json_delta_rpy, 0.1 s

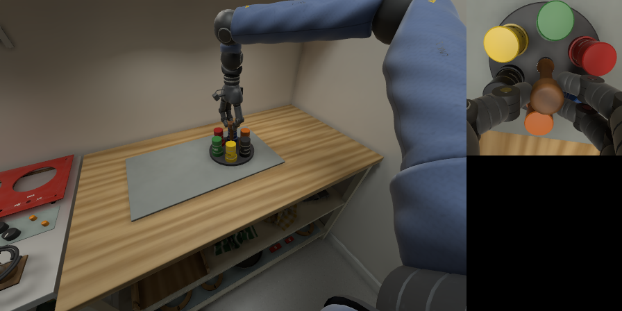R 814 -235 1024, 0 1 -100, 96 27 0, 22, tips 0 -23 175, 15 22 177, -15 22 178. Base. Camera 138 -31 1434, 73 -23 -64, -30 -95 0

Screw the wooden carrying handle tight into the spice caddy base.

{"arm": {"position": {"x": -0.3, "y": 0.8, "z": 0.2}, "rotation": {"roll": 0.0, "pitch": 0.0, "yaw": -9.4}, "grip": 0.05}}
